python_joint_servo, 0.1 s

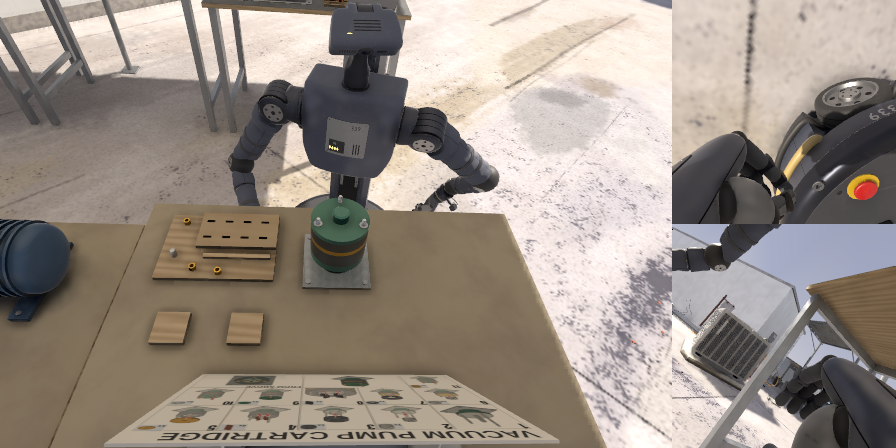R joints -6 32 -34 96 122 -56 -108, 300 -22 450, 3 76 -65, 2 64 76, 38, tips 15 20 125, 21 73 125, 4 73 125, -12 74 122, -27 76 109. L joints -24 50 -110 64 -112 -55 -57, -173 278 301, 28 -92 -28, 8 -26 96, 0, tips 16 -49 122, 15 -60 126, 6 -43 74, -10 -40 66, -22 -39 60. Torso joints 388. Base. Camera 1024 144 1490, -65 -11 -75, -23 97 6
right.servo_j([-0.099, 0.561, -0.589, 1.673, 2.121, -0.970, -1.891])
right.gripper.move(0.038)
right.move_thumb(0.015, 0.020, 0.125)
right.move_index(0.021, 0.073, 0.125)
right.move_middle(0.004, 0.073, 0.125)
right.move_ring(-0.012, 0.074, 0.122)
right.move_little(-0.027, 0.076, 0.109)
left.servo_j([-0.421, 0.877, -1.922, 1.109, -1.962, -0.956, -1.002])
left.gripper.move(0.000)
left.move_thumb(0.016, -0.049, 0.122)
left.move_index(0.015, -0.060, 0.126)
left.move_middle(0.006, -0.043, 0.074)
left.move_ring(-0.010, -0.040, 0.066)
left.move_little(-0.022, -0.039, 0.060)
torso.move(0.388)
base.move(0.000, 0.000, 0.000)

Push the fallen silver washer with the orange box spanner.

right.servo_j([-0.099, 0.563, -0.589, 1.677, 2.121, -0.968, -1.888])
right.move_thumb(0.015, 0.021, 0.125)
right.move_index(0.021, 0.073, 0.126)
right.move_middle(0.004, 0.072, 0.125)
right.move_ring(-0.012, 0.073, 0.122)
right.move_little(-0.027, 0.075, 0.109)
left.servo_j([-0.421, 0.882, -1.923, 1.118, -1.959, -0.956, -1.007])
left.move_thumb(0.016, -0.051, 0.121)
left.move_index(0.016, -0.058, 0.125)
left.move_little(-0.021, -0.039, 0.060)
torso.move(0.384)
